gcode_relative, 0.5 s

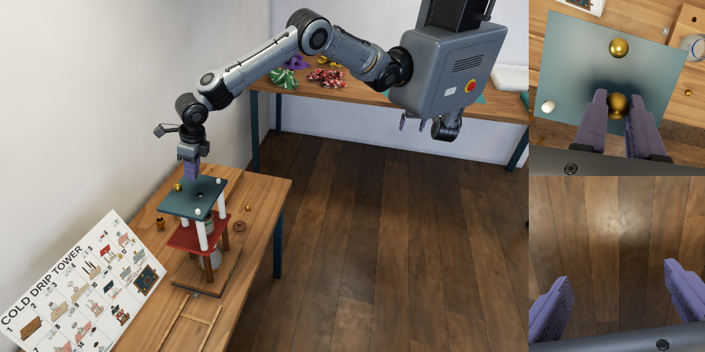R 329 -379 791, 0 1 -100, 58 82 0, 94. L 51 894 1145, 9 10 -99, 77 -64 0, 22. Base. Camera -756 1069 1763, 70 -35 -62, -46 -89 -1

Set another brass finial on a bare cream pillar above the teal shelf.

T2 G91 G1 X-84.7 Y19.9 Z-23.8 A0.0 B0.0 C0.0 S10.5
